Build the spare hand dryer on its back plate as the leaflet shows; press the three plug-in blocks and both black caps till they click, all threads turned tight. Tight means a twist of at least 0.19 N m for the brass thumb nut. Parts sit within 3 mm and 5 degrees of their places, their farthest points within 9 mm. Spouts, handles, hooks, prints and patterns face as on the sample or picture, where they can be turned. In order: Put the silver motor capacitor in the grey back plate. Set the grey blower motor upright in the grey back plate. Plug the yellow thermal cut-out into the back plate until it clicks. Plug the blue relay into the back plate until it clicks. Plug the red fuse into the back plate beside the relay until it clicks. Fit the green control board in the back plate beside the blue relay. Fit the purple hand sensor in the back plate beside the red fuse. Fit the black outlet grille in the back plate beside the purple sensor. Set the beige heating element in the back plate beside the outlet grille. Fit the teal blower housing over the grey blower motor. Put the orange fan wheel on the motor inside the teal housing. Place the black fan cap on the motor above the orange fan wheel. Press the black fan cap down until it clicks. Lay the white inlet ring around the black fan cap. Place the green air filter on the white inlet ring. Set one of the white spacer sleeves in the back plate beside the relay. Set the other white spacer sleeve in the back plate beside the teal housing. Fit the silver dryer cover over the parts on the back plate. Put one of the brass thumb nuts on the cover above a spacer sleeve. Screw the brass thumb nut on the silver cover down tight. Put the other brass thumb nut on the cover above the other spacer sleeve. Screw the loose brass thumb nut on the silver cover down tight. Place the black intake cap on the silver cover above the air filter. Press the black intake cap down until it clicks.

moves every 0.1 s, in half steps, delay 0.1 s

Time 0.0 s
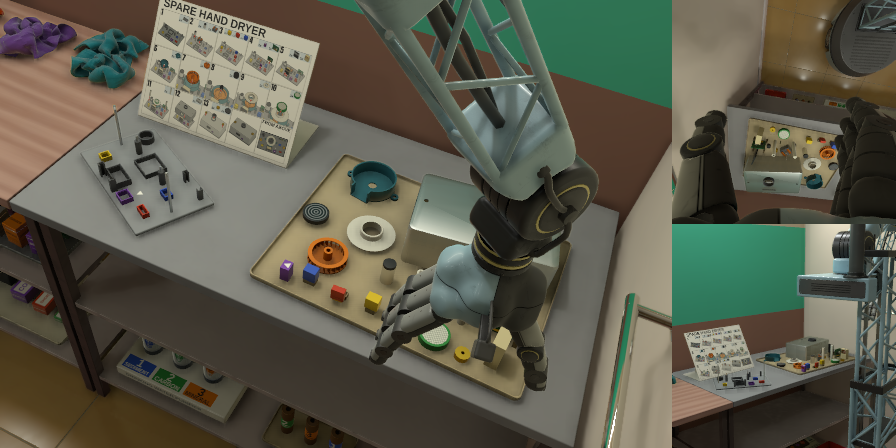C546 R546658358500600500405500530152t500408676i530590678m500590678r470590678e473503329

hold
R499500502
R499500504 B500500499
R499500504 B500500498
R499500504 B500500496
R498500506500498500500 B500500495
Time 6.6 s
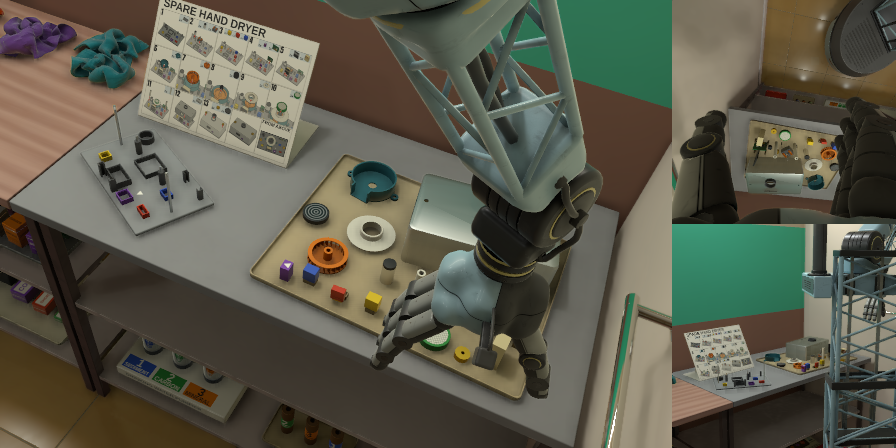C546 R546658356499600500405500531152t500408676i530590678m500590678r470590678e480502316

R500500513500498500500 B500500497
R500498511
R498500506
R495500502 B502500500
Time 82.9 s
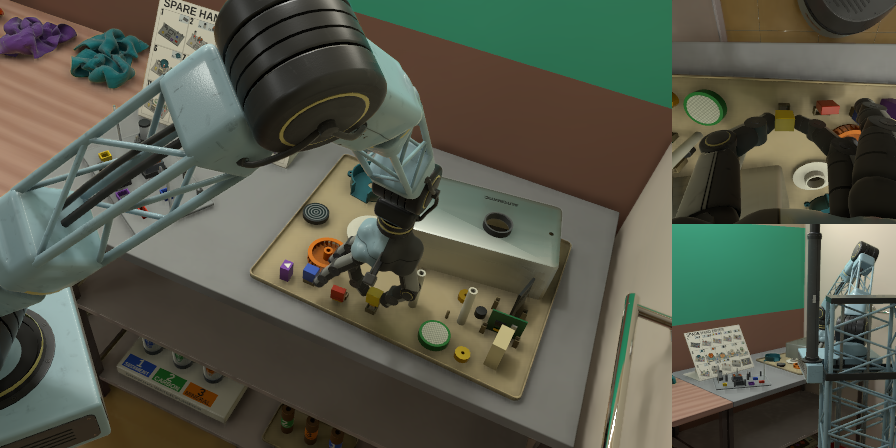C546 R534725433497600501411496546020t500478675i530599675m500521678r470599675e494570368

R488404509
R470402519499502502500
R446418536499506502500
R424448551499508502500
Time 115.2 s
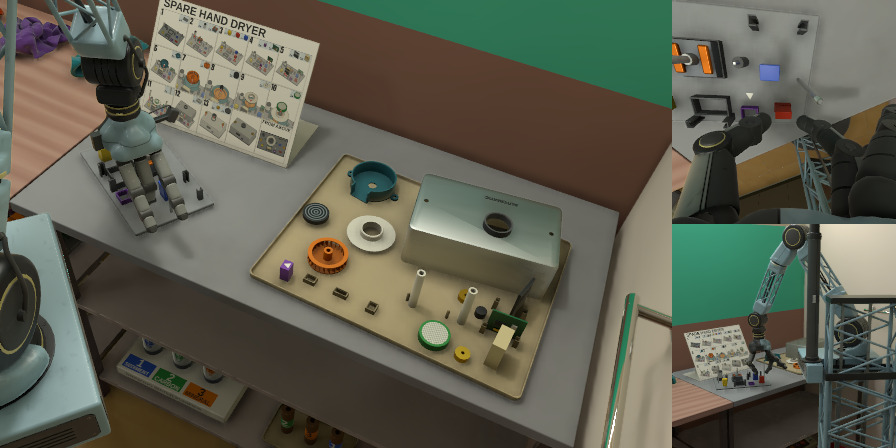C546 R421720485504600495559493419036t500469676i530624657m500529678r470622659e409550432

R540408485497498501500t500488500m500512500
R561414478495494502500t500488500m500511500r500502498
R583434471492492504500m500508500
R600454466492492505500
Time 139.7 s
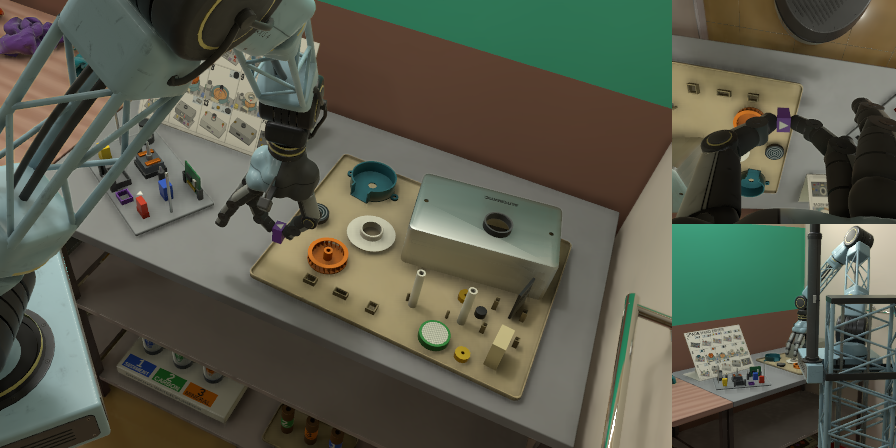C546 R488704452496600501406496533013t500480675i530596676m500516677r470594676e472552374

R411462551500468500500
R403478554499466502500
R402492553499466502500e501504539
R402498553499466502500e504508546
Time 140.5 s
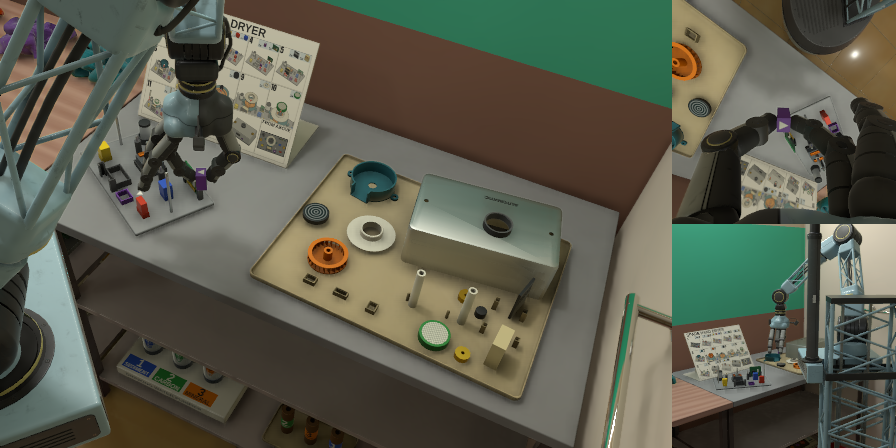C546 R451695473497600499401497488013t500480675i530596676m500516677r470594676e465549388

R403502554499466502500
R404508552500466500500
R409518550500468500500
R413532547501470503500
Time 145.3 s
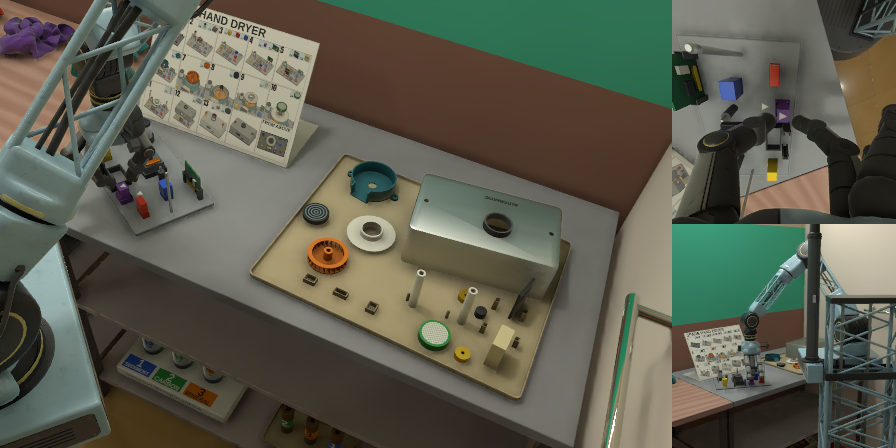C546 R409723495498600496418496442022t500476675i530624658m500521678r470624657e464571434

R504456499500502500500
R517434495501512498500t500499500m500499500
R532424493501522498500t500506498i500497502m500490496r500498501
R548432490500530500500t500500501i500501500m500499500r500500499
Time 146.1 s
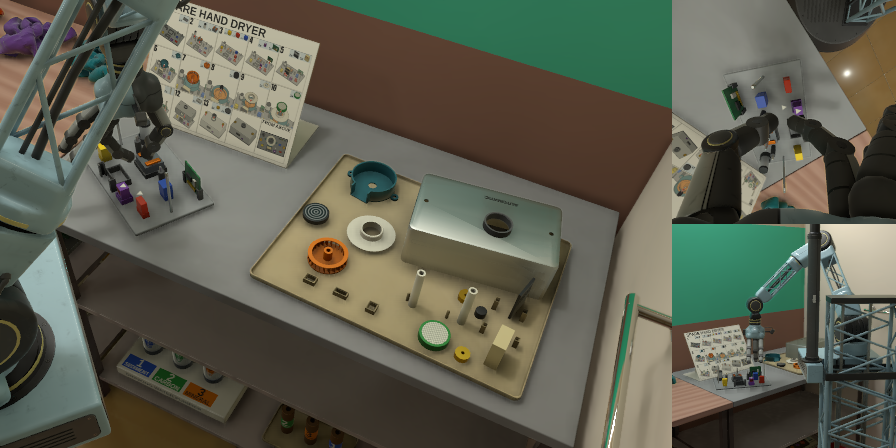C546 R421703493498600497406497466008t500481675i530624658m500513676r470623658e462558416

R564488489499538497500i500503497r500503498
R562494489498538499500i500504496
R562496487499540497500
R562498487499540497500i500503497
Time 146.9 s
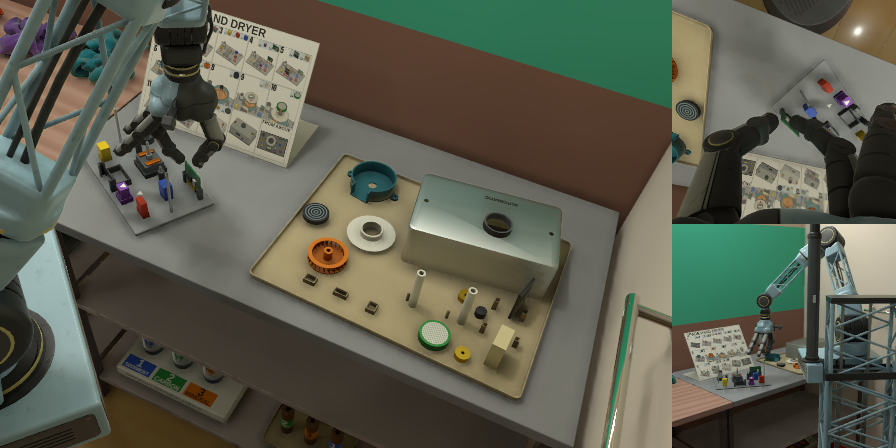C546 R447701488499600497402499521014t500481676i530619662m500517678r470625657e462553406

R562500489499540497500e506498485
R562500489501538498500i500506494e502498488
R560500488501538496500e502496490
R562500489499538496500e503498491
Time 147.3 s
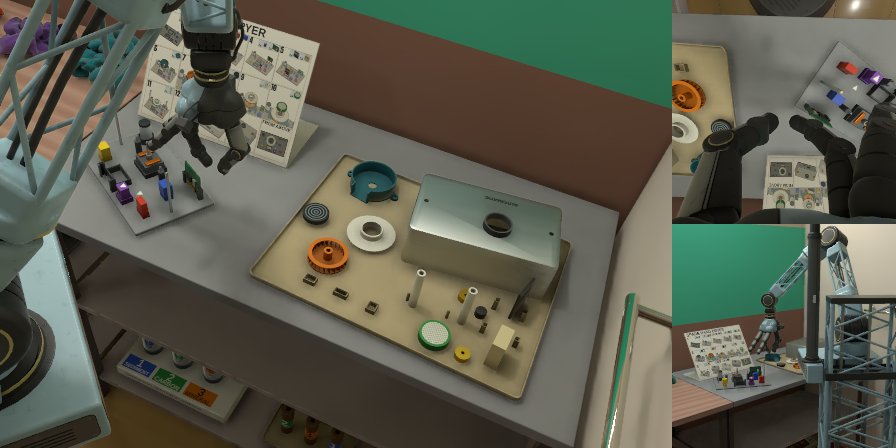C546 R459701486499600496412501548014t500481676i530618663m500517678r470625657e463553403

R564500487499540497500e503500492
R562500489499538497500i500506495
R560498488501538498500
R560500488501538498500i500503497
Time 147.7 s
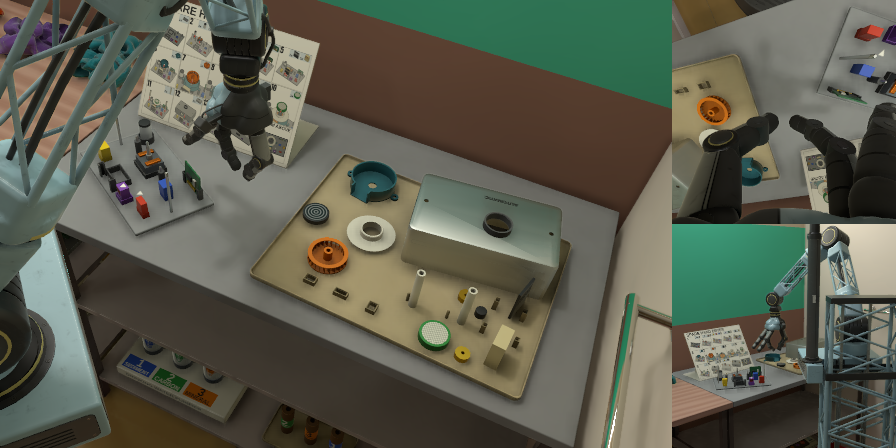C546 R472701484500600496429502570014t500481676i530620661m500517678r470625657e464553402

R561500486499540497500i500503497
R562500487499540497500
R561500486499538496500
R561500484501538496500
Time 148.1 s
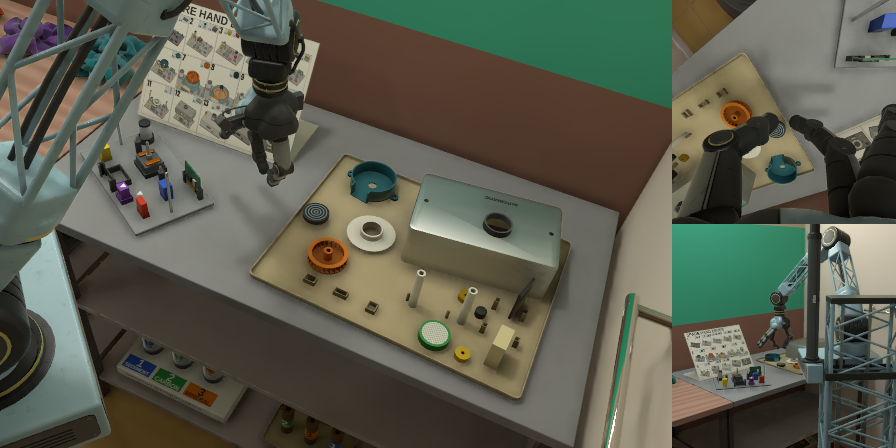C546 R485701481500600496451503587014t500481676i530624657m500517678r470625657e465553401

R561498484501538498500
R561500484501540498500
R559500483499540497500
R559500483499538496500
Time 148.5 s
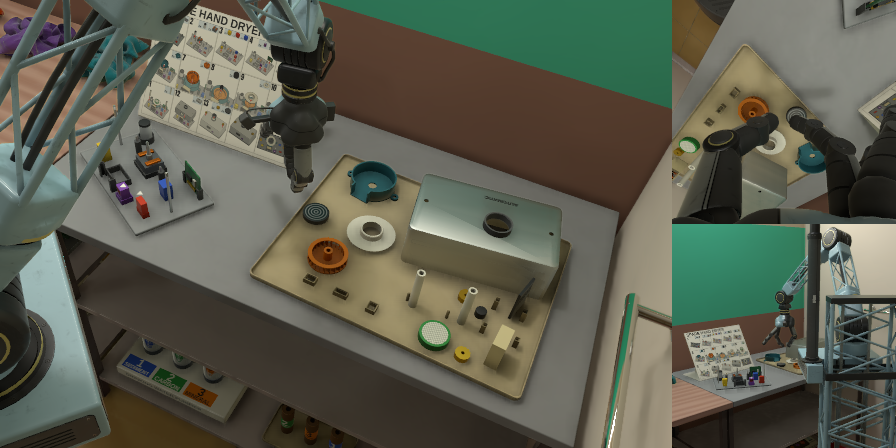C546 R497701478500600496477504597014t500481676i530625657m500517678r470625657e467554400

R559498483501538496500
R560500482501538496500
R559500479501538498500
R558500481501538498500
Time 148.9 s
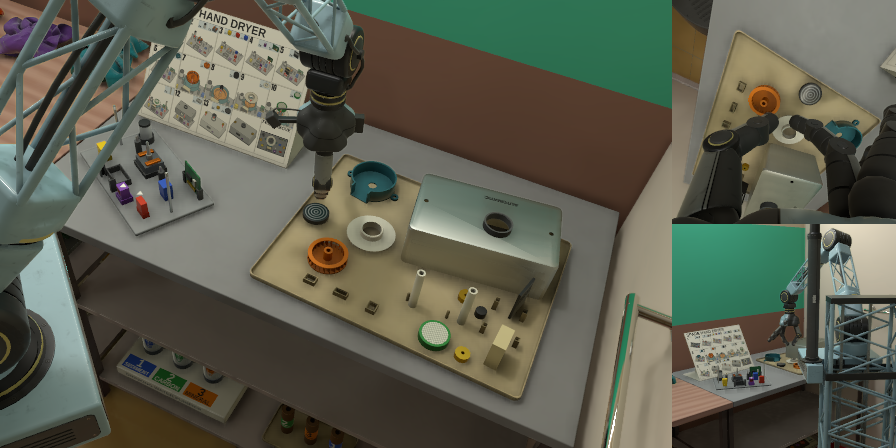C546 R509701475501600496505504600014t500481676i530625657m500517678r470625657e468555400

R558500481501540498500
R559500479499540496500
R557500478499538496500
R557498478501538496500
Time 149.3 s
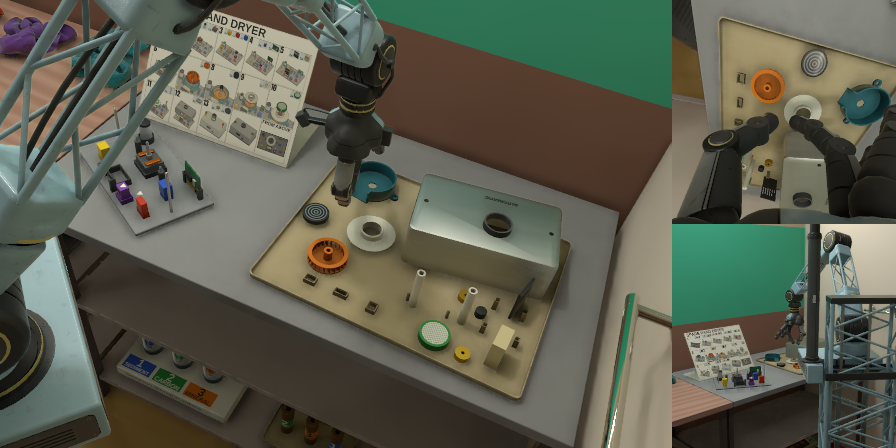C546 R521701471501600496533503594014t500481676i530625657m500517678r470625657e471557401

R558498476501538498500
R560500477501538498500
R558500476501538498500
R558500476501540496500
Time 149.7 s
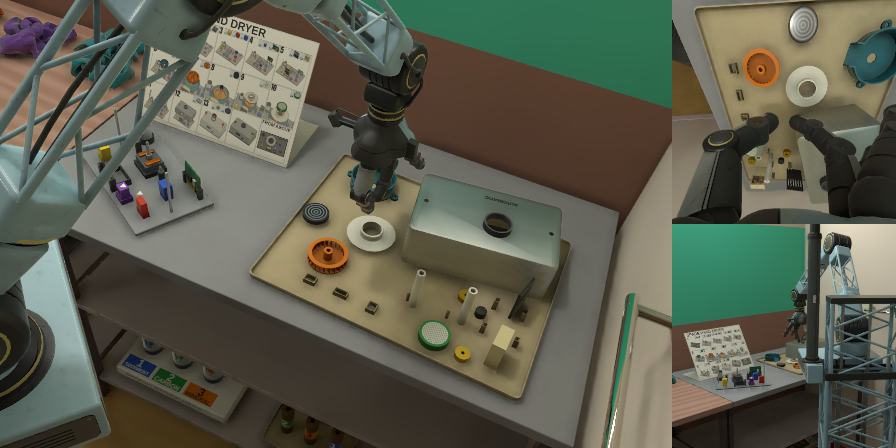C546 R533701467502600496557502582014t500481676i530625657m500517678r470625657e473559401

R556500474501540496500e518512498
R556500474501538496500
R556500474501538498500
R556500474501538498500
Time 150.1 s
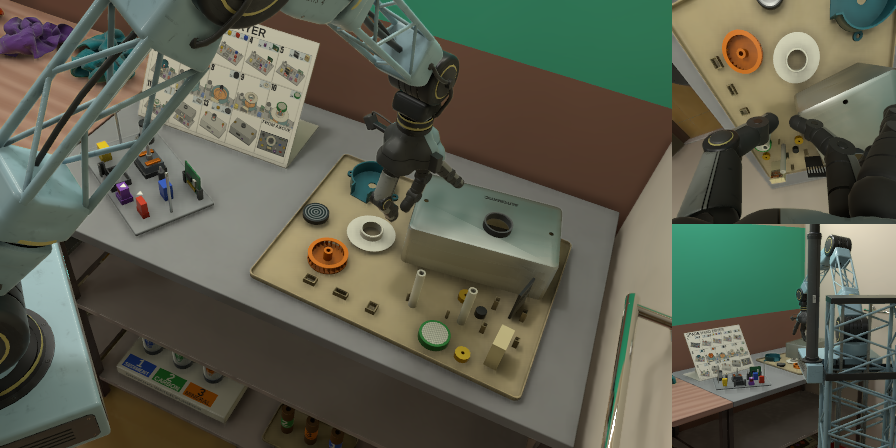C546 R545701462503600496578501563014t500481676i530625657m500517678r470625657e477561401

R556500476501538496500
R556500474501538496500
R556498474501538496500
R556500474501538496500
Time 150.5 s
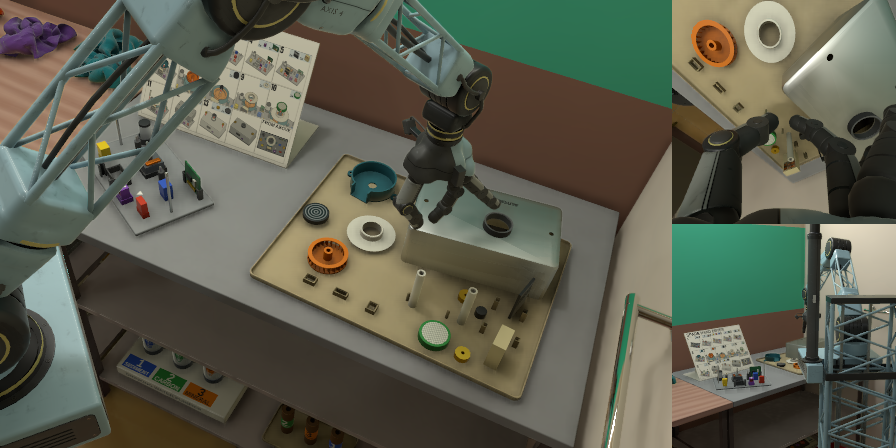C546 R557701456503600496592499539014t500481676i530625657m500517678r470625657e480565401

R556500474501540498500
R556500474501540498500
R558500475501538496500
R556500474501538496500
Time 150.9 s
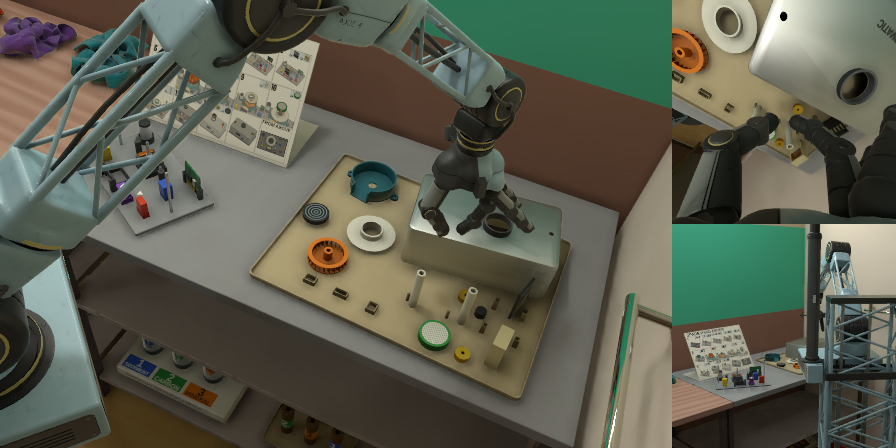C546 R569701451503600496599498512014t500481676i530625657m500517678r470625657e484569402

R555498473501538496500
R556502474501538496500
R553502477501536496500
R533502485501524498500
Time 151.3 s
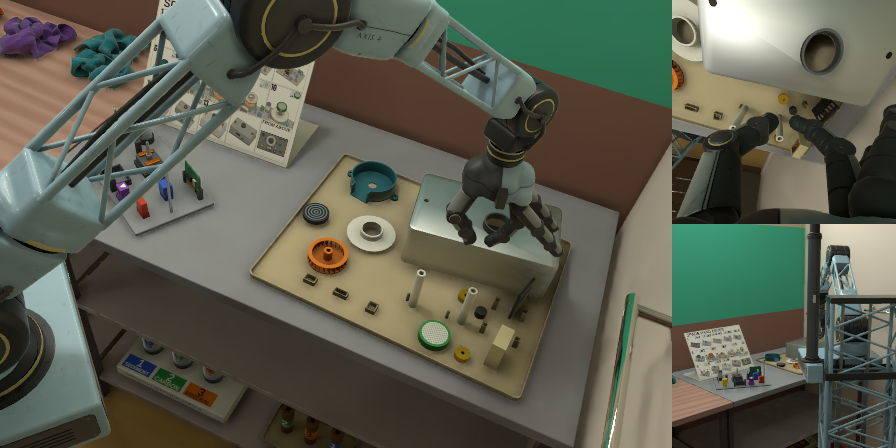C546 R580701446504600496599496484014t500481676i530625657m500517678r470625657e489573403

R513500494
hold
hold
R523502489501514498500
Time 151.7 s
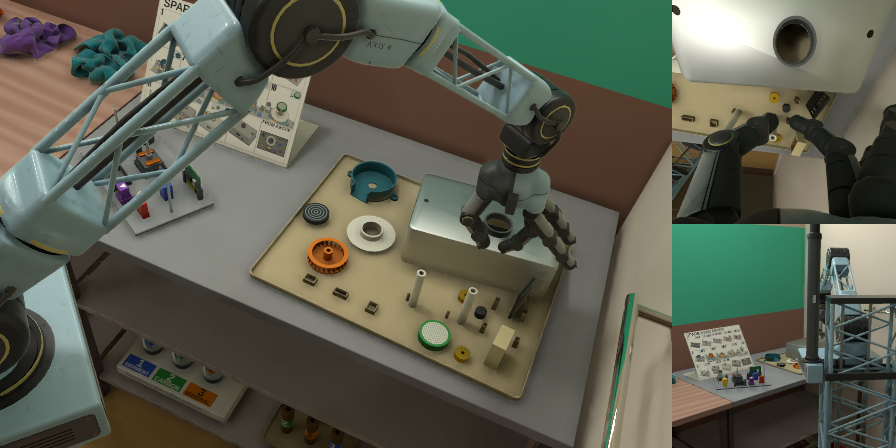C546 R585701444504600496596495474014t500481676i530625657m500517678r470625657e491576404

R545504480501530498500
R558510475501538498500
R556514474501540498500
R555520473501540496500
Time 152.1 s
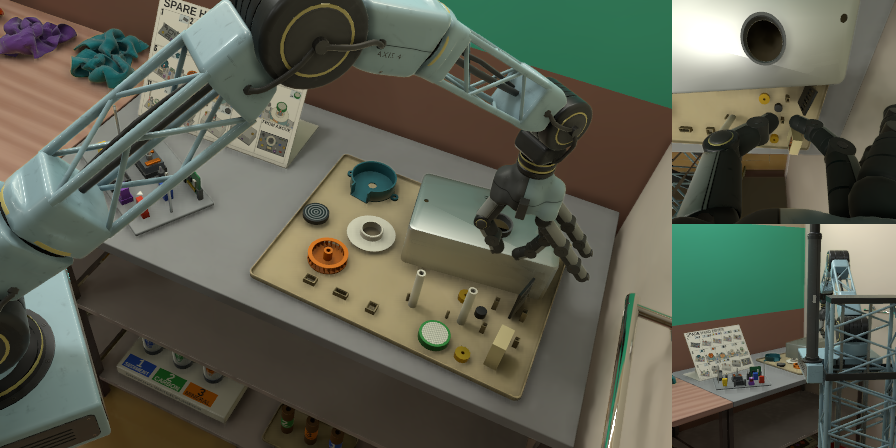C546 R592702441504600495591494458014t500481676i530625657m500517678r470625657e494580404

R554528475501536496500
R540542483501526496500
R523548489501516498500
R508534496
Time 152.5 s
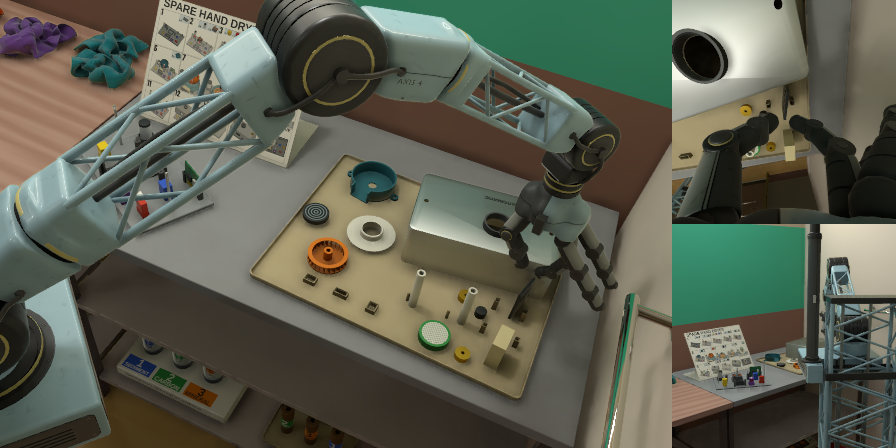C546 R603708436504600495577493437014t500481676i530625657m500517678r470625657e500589406

hold
hold
hold
R498518499
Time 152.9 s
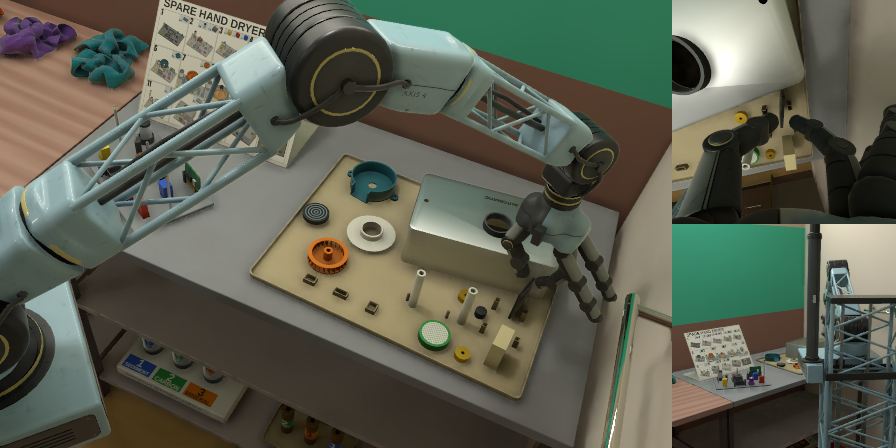C546 R604712436505600495575493435014t500481676i530625657m500517678r470625657e502592406

R498536499501498498500
R500544500
R500536500
R500520500500500500500
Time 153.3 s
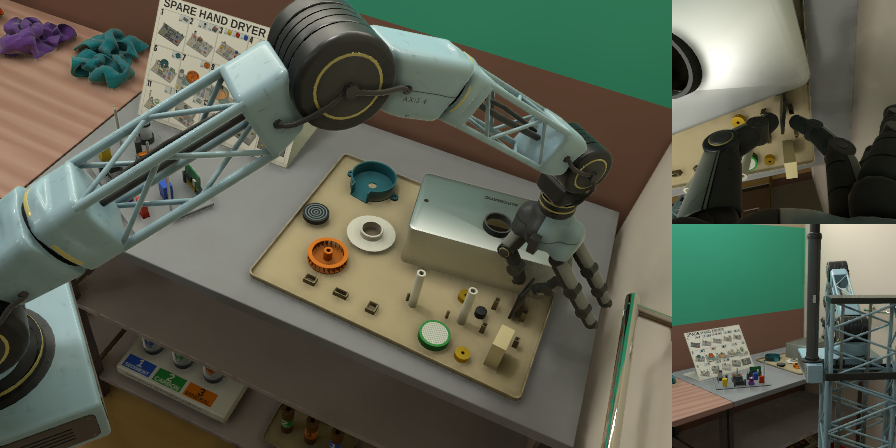C546 R603718436505600495576493435014t500481676i530625657m500517678r470625657e503594407

R500508500
hold
hold
Rt500502500m500499500
Rt500505500m500496500
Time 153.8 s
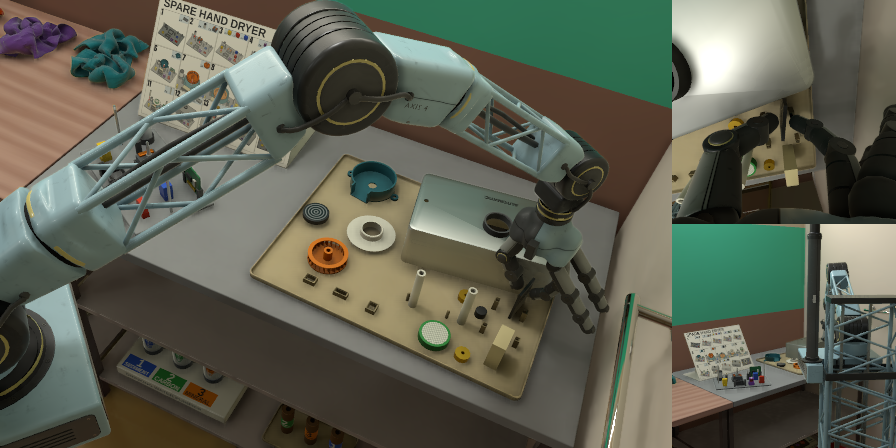C546 R604721436505600495576493435014t500481676i530625657m500517678r470625657e504596407

hold
Rt500505500m500495500
Rt500505500m500495500
Rt500505500m500495500
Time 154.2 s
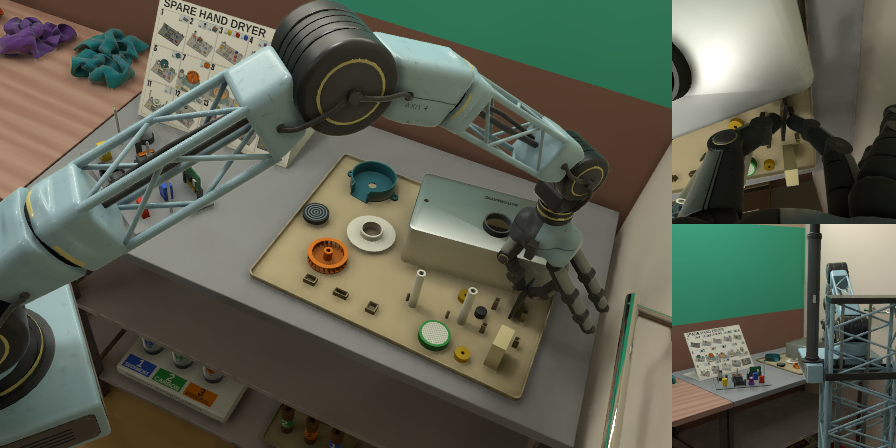C546 R604721436505600495576493435004t500485676i530625657m500513678r470625657e504596407

Rt500501500m500499500
Rt500503498i500498502m500495497r500499501
Rt500505497i500493506m500490495r500495504
Rt500507497m500488495r500491508
Ri500492506
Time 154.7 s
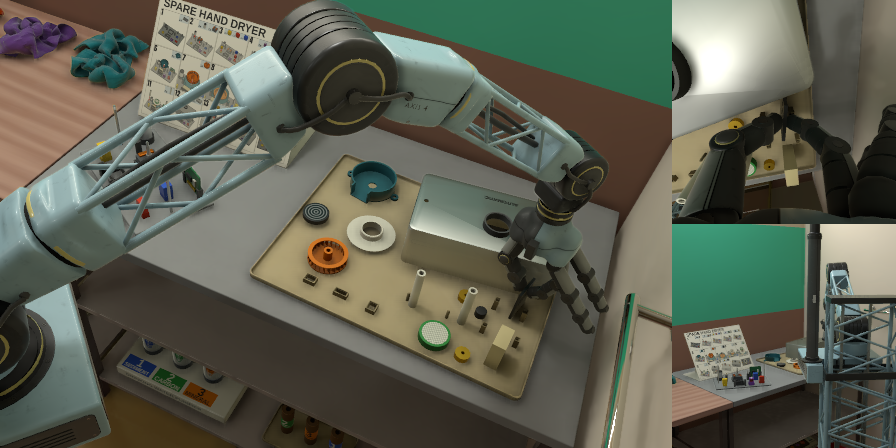C546 R604721436505600495576493435001t500487676i530623658m500511678r470624658e504596407

Rt500507497i500492506r500492506
Ri500492506r500492506
Ri500492505r500492506
Ri500492505r500492505
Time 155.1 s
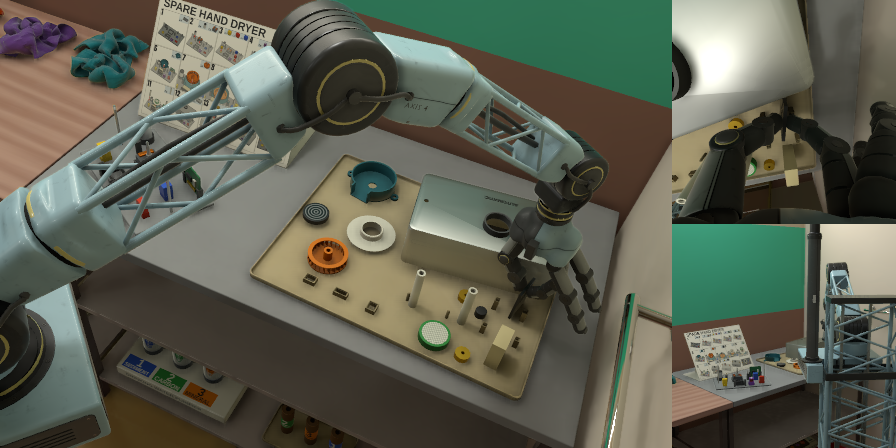C546 R604721436505600495576493435000t500487675i530613666m500511678r470613666e504596407

R500496500i500492505r500495503
R500480500i500492505r500498501
R500462500i500492505r500496502
R498448499e490474488
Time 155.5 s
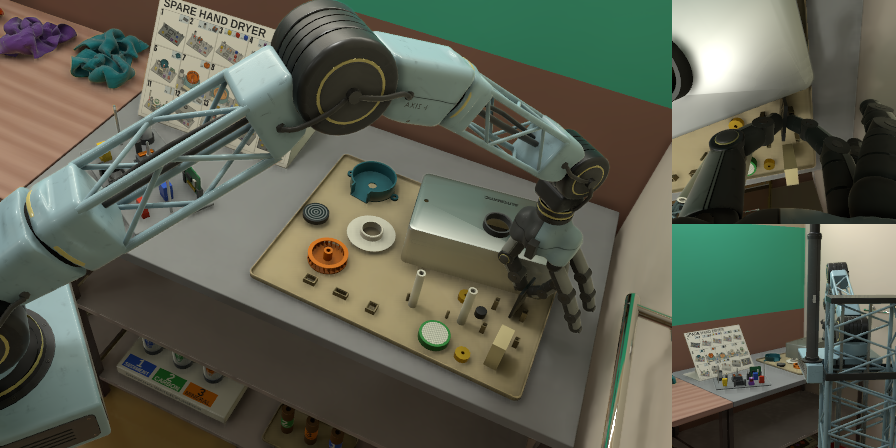C546 R604720436505600495576493435000t500487675i530604672m500511678r470606671e503595407

R497442501
R490424503500498500500r500496502
R481406506500496500500r500496502
R462396512500492500500
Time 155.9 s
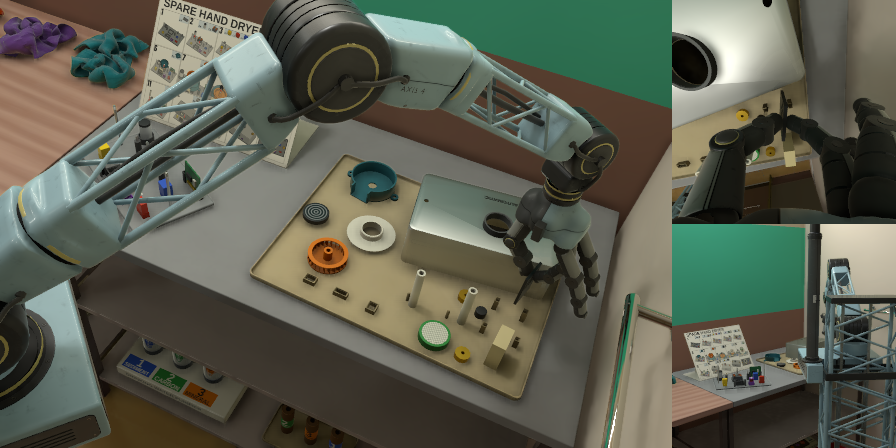C546 R603708436505600495576493436000t500487675i530598675m500511678r470602673e500589405

R442404519499490502500r500496502
R421424529499486502500
R404446535499482502500
R393468535499480502500
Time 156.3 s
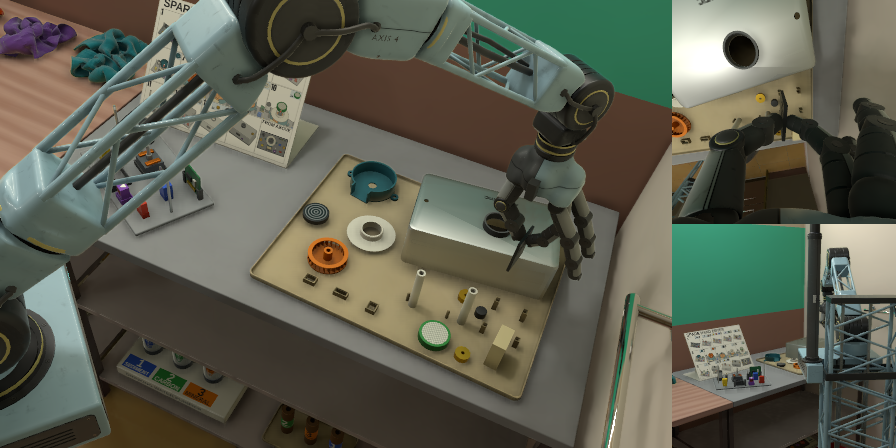C546 R592689440506600496580493441000t500487675i530598675m500511678r470598675e489574404

R390484539499480502500
R387494540499480502500
R387498542499480502500
R387500540501480503500
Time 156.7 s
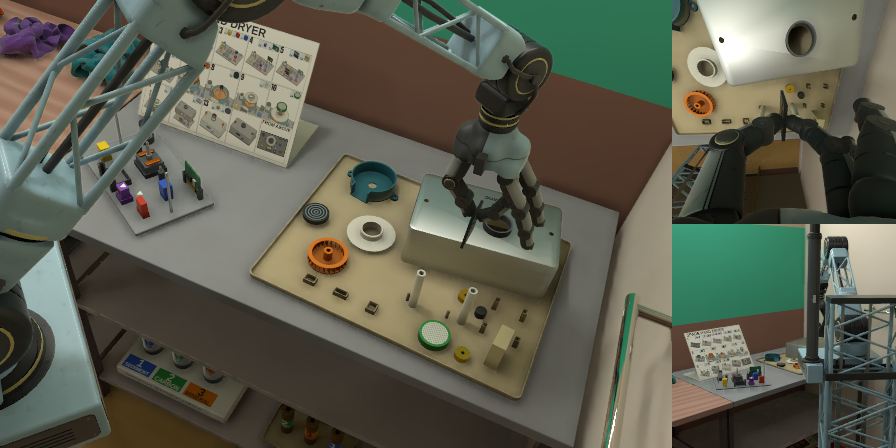C546 R570684447506600497588493453000t500487675i530598675m500511678r470597676e474560403

R387500540501478503500
R387500540499478502500
R387498540499480502500
R387500540499480502500
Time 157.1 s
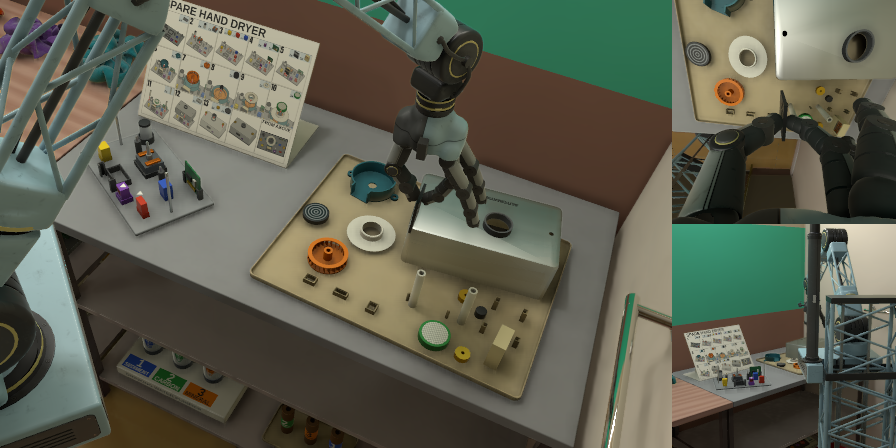C546 R547684455507600498594493467000t500487675i530598675m500511678r470597676e461552403

R388500538499480502500
R387500540499478502500
R387498542501478503500
R387498540501480503500
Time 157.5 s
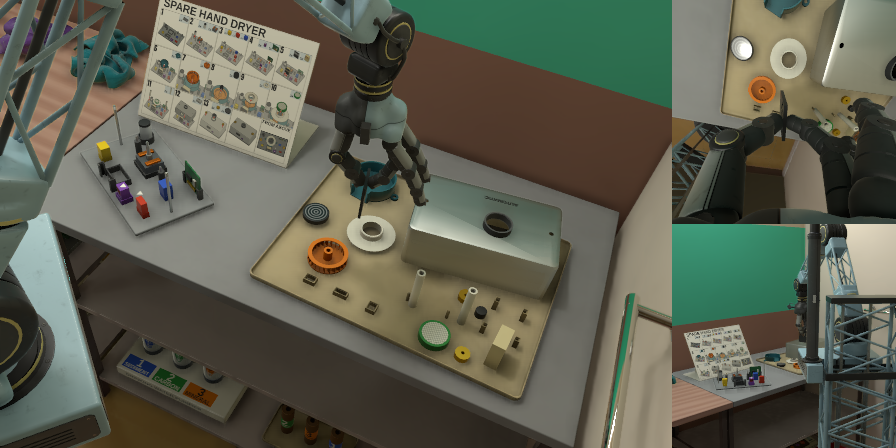C546 R523684463507600498598493481000t500488675i530598675m500511678r470597676e450546402

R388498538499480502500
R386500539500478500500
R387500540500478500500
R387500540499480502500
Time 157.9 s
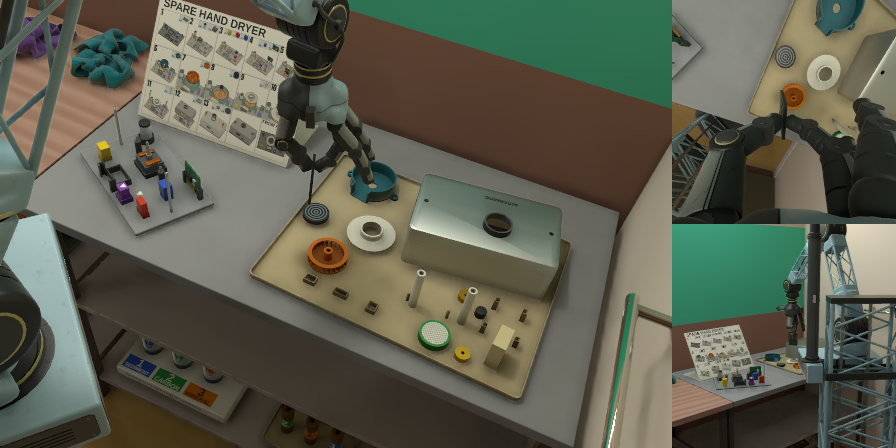C546 R500684471507600500600493496000t500488675i530598675m500511678r470597676e439541401

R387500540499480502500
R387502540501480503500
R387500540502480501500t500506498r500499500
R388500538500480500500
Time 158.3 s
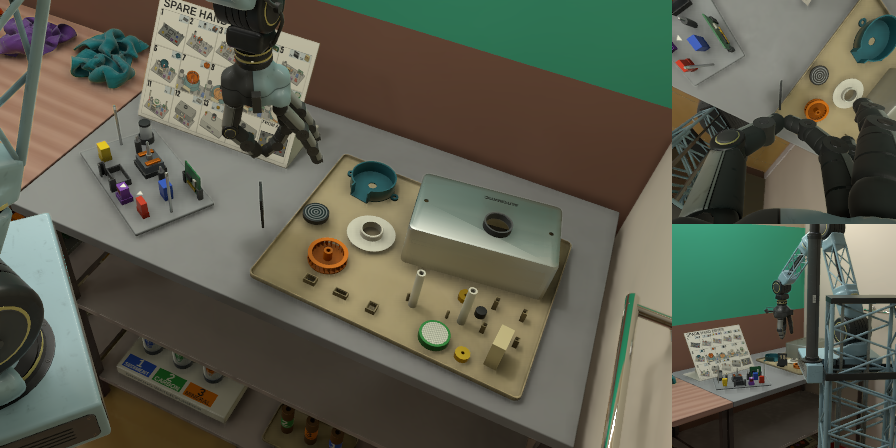C546 R477684479507600501599493511000t500489675i530598675m500508677r470597676e431539401

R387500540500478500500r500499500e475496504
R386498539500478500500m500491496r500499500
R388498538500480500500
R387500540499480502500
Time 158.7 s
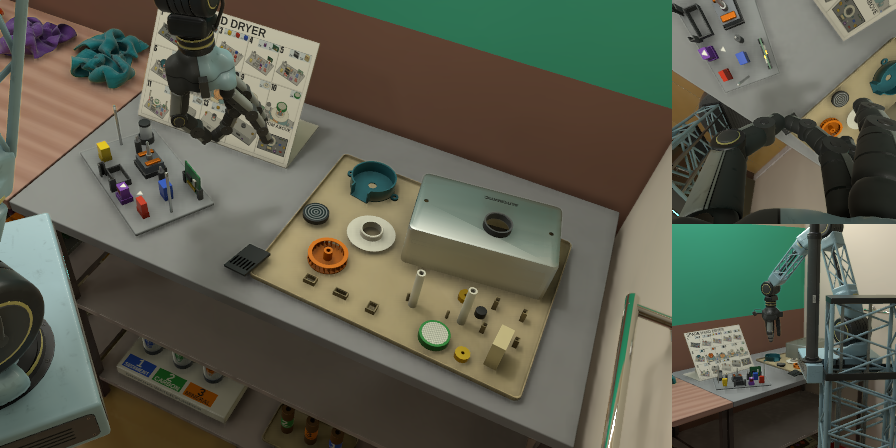C546 R454684487507600502596492526000t500490675i530598675m500508677r470595676e425538402

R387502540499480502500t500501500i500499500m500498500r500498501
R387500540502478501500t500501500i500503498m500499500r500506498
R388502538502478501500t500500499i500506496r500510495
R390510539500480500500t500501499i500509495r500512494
